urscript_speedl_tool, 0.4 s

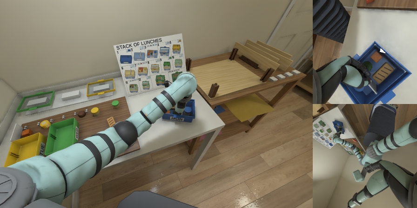R 457 -60 -126, -69 -41 59, -58 80 -12, 81, tips 13 -10 103, 18 89 104, 3 90 105. L 96 503 433, 11 71 70, 10 -71 70, 0, tips 12 -31 104, 19 -45 104, 5 -40 101. Base. Head 16 42. Camera 570, -3 75 67, 100 4 0

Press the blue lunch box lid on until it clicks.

speedl(in_tool([0.006, -0.001, 0.002, 0.00, 0.00, 0.00]), a=5) # right
rq_move(0) # right
set_thumb([0.000, 0.000, 0.000]) # right
set_index([0.000, 0.000, 0.000]) # right
set_middle([0.000, 0.000, 0.000]) # right
speedl(in_tool([-0.002, 0.095, -0.089, 0.00, 0.00, 0.00]), a=5) # left
rq_move(230) # left
set_thumb([0.000, 0.000, 0.000]) # left
set_index([0.002, 0.000, 0.002]) # left
set_middle([0.000, -0.005, 0.002]) # left
set_base([0.000, 0.000, 0.000])
set_head([0.00, 0.00])
